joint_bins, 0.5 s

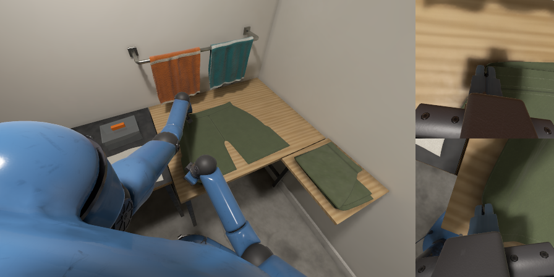R joints -54 18 94 10 -90 -23, 360 244 698, 7 40 -91, 98 -18 0, 3. L joints 21 46 43 -9 -64 23, 720 489 677, 34 27 -90, 66 -75 2, 4. Torso joints 646. Base. Head 25 52. Camera 98 32 1405, 56 26 -79, 42 -91 0

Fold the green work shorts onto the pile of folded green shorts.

140 131 157 131 103 138 0 126 123 153 129 113 129 0 128 128 128 128 128 128
